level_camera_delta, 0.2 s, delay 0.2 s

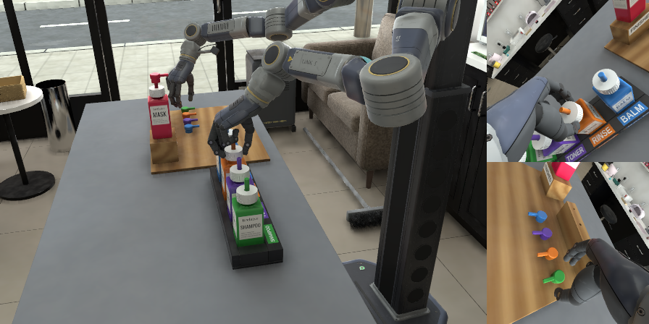R -229 569 1564, 0 100 0, -53 0 -85, 53, tips 15 13 124, 24 81 125, 6 81 125, -10 40 66, -22 39 59. L -39 477 968, 1 100 -1, 100 -1 4, 34, tips 16 -21 124, 24 -70 125, 6 -70 125, -10 -40 62, -21 -39 56. Base. Camera 627, -2 46 89, 100 3 0

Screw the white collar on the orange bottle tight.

R500500500t500500500i500500500r500500499l500500500 L500502499501572500485t501481495i499510498m500509497r500500496l501499498 B500500500
